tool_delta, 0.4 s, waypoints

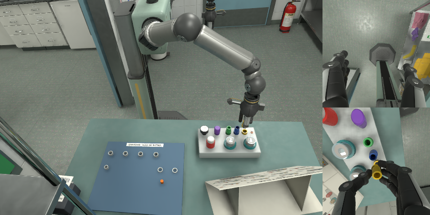R 300 815 658, 0 100 1, 33 0 95, 17, tips 0 -17 145, 23 12 146, 0 18 147, -23 14 146. L 239 710 1371, 0 100 0, -12 0 -99, 126, tips 0 76 145, 23 -74 147, 0 -74 147, -23 -74 147. Base. Camera 945, -9 71 70, 99 12 0

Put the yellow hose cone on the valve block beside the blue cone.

R494502523499500500485t500503499i500500500m500495498r500500500 L499501500500500500500 B500500500
